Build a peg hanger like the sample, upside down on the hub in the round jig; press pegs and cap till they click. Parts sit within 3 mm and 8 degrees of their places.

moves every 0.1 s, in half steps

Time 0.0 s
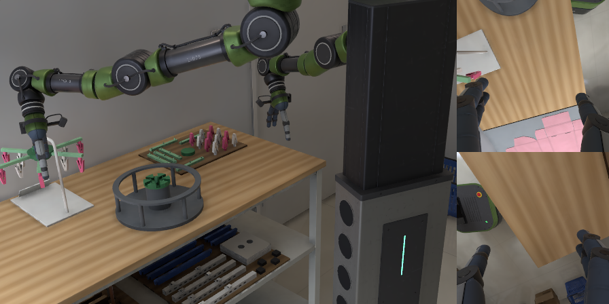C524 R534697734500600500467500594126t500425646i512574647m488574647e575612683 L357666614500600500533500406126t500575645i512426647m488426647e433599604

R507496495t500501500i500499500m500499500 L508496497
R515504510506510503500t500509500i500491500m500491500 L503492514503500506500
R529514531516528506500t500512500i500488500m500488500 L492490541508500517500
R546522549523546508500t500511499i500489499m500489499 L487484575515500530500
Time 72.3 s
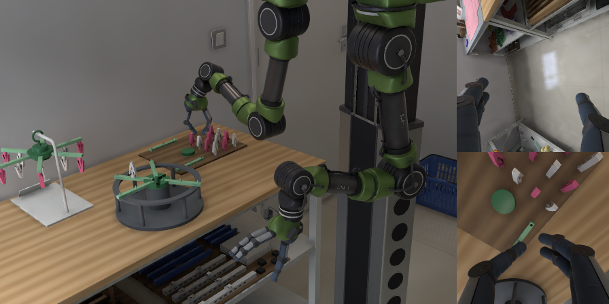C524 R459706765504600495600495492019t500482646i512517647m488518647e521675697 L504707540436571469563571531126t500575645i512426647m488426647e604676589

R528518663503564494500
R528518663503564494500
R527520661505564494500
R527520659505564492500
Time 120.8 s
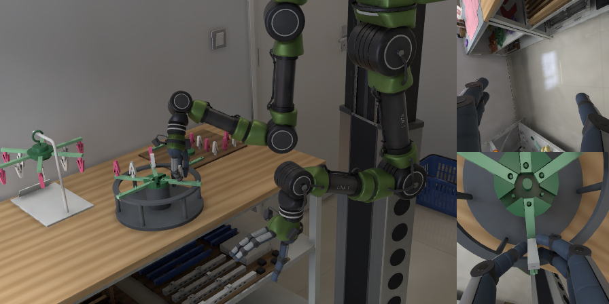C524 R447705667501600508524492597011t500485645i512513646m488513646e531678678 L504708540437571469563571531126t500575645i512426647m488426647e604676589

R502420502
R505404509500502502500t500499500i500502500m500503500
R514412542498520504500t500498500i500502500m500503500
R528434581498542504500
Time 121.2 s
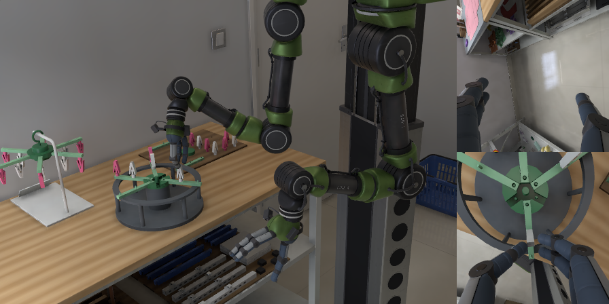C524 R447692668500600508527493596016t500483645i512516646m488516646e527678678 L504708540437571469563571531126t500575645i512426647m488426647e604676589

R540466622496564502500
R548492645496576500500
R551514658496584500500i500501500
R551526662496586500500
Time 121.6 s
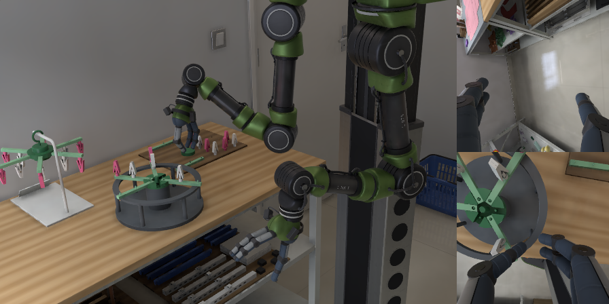C524 R454688688502600504560496580018t500482645i512517646m488517646e532678679 L504707540436571469563571531126t500575645i512426647m488426647e604676589

R552532664498588500500
R552536664498588498500
R552538664500586498500
R552538664500586498500
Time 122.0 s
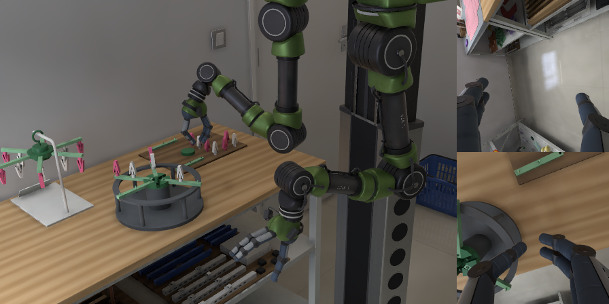C524 R461694714504600500590497544018t500482645i512518646m488517646e536679677 L504708540436571469563571531126t500575645i512426647m488426647e604676589

R554540664500586498500
R552540664500586496500
R552542664500586496500
R552544664503586494500
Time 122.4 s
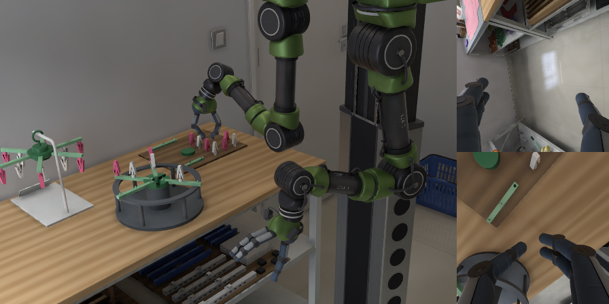C524 R469700739505600497600495499018t500482645i512518646m488517646e533679679 L504707540436571469563571531126t500575645i512426647m488426647e603676589

R552546664503586494500
R553548662503586492500
R551550660503584492500
R548552651503580492500
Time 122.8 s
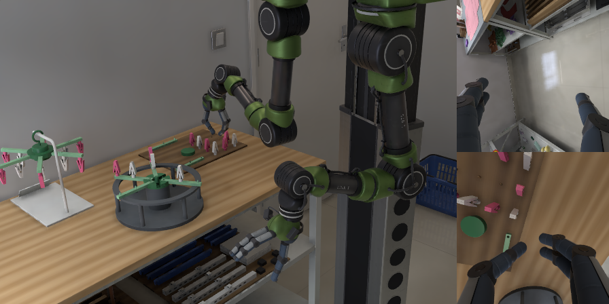C524 R477707764506600494589492455018t500482645i512518646m488517646e529678688 L504707540436571469563571531126t500575645i512426647m488426647e604676589

R540554626503566494500
R531554595503550494500
R520540558502530496500
hold
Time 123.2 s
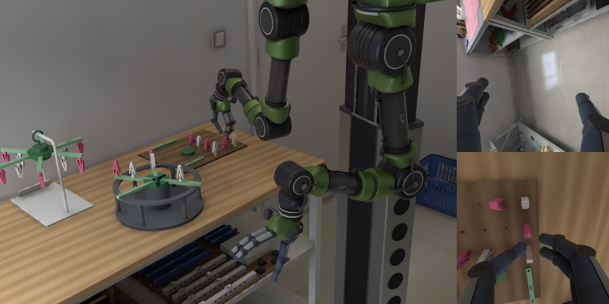C524 R482715781507599492570489430018t500482645i512518646m488517646e526676697 L504707541436571469563571531126t500575645i512426647m488426647e604676589

hold
R502502502
hold
hold
hold
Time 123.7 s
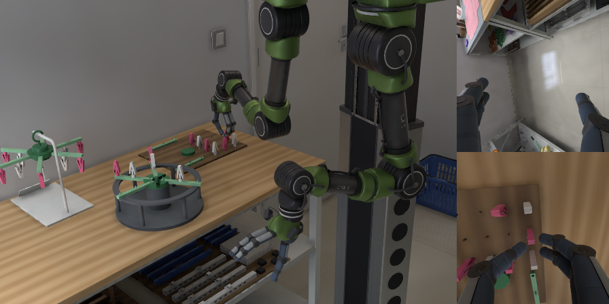C524 R482717783507599492569490428018t500482645i512518646m488517646e526676697 L504707540436571469563571531126t500575645i512426647m488426647e604676589

hold
hold
R500498496
hold
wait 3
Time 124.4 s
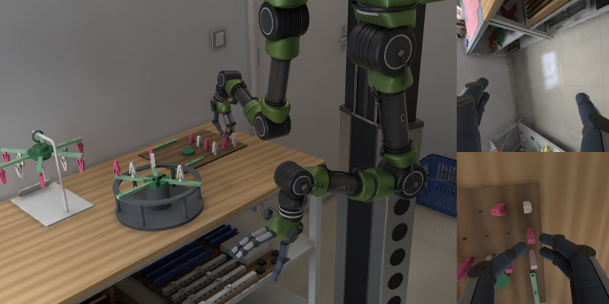C524 R482717782507599492569490428018t500482645i512518646m488517646e526676697 L504707540436571469563571531126t500575645i512426647m488426647e604676589

R500522500
R500544500500502500500
R500562500
R500566500
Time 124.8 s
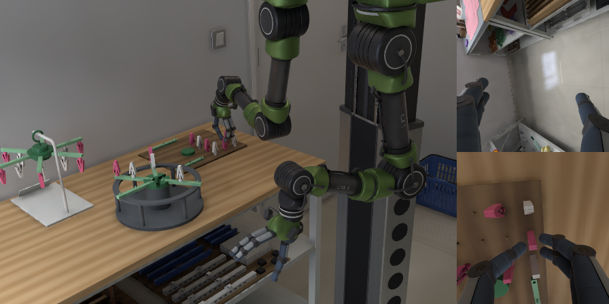C524 R482723783507599492568489428018t500482645i512518646m488517646e526676697 L504707540436571469563571531126t500575645i512426647m488426647e604676589

R502558498
R502546498
R502528498
hold
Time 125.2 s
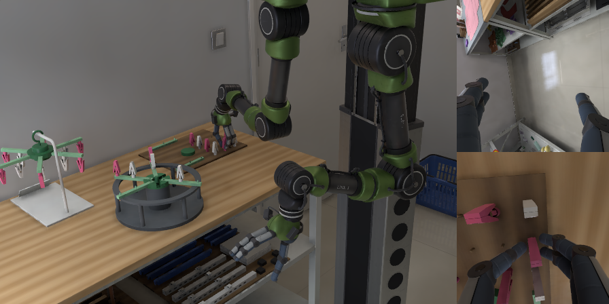C524 R482730783507599492568489428018t500482645i512518646m488517646e526676696 L504707540436571469563571531126t500575645i512426647m488426647e604676589

hold
hold
hold
Rt500503500i500496500m500496500
R502496500502498500500
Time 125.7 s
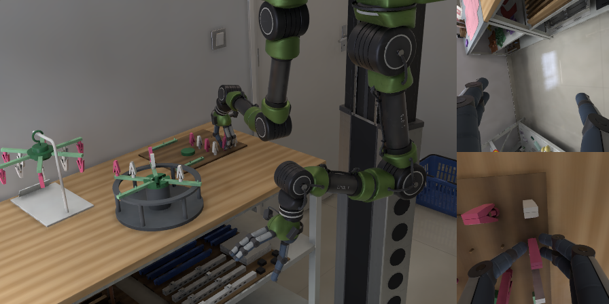C524 R482731783507599492568489427017t500483645i512517646m488517646e526676696 L504707540436571469563571531126t500575645i512426647m488426647e604676589

Rt500503500i500496500m500495500
Rt500503500i500496500m500495500
Rt500503500i500496500m500496500
Rt500503500i500496500
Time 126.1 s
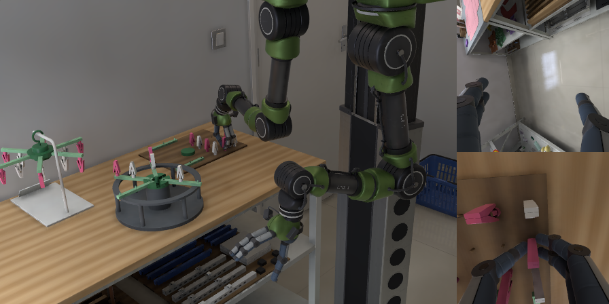C524 R482731783507600493569490428009t500486645i512512647m488511647e526676696 L504707540436571469563571531126t500575645i512426647m488426647e604676589

Rt500503499i500497499m500497499
R500496498t500511495i500491496m500491496
R500478498t500518491i500486493m500485493
R500454496t500516492i500488494m500487494
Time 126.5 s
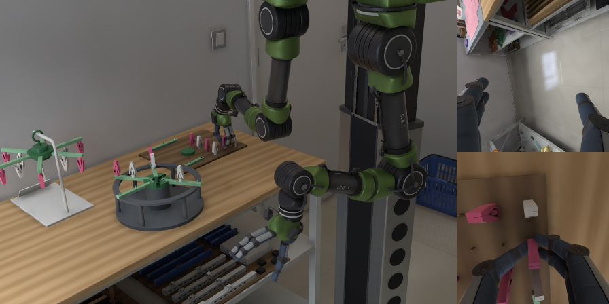C524 R482729783507599493569490428005t500488644i512511646m488510646e526677696 L504707540436571469563571531126t500575645i512426647m488426647e604676589

R498424482500492502500i500487495m500486494
R496404461500482502500
R491398431500466502500t500516493i500486494m500485494
R487404404500452504500
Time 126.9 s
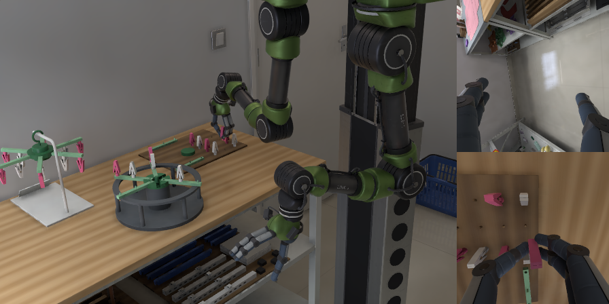C524 R481715776507600494576491436005t500488644i512511646m488510646e527677693 L504707540437571468563571531126t500575645i512426647m488426647e604676589

R482424378500440504500
R477444359500430504500
R475460347500424504500
R475468343500420504500t500515493m500486494
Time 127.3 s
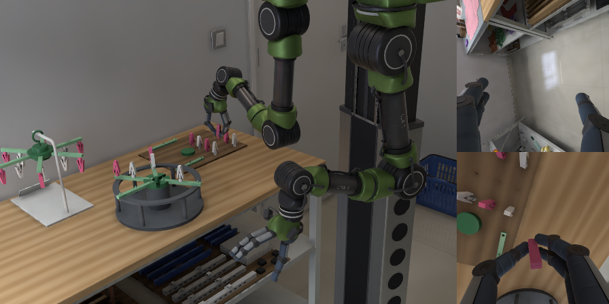C524 R477706755507600498594493467005t500488644i512511646m488510646e532678683 L504707540437571469563571531126t500575645i512426647m488426647e604676589

R475472341500420504500
R475474339500420504500
R475476339500420504500
R475478339500420502500
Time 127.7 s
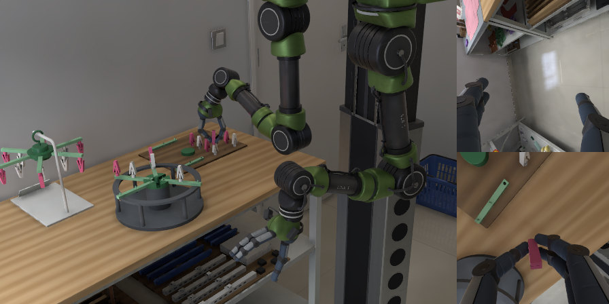C524 R473702730505600502599495510005t500488644i512511646m488510646e539678672 L504708540437571469563571531126t500575645i512426647m488426647e604676589

R475480339500418500500
R473480339500418500500
R473482339500418500500t500514494i500487494m500487494
R473482339500420500500
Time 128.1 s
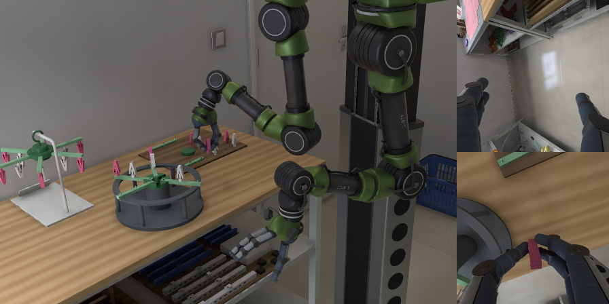C524 R468699705504600505586494551005t500488644i512511646m488510646e547677669 L504708540437571469563571531126t500575645i512426647m488426647e604676589

R475484339500420498500
R475486339500420496500
R475490339500420496500
R475496343500420496500
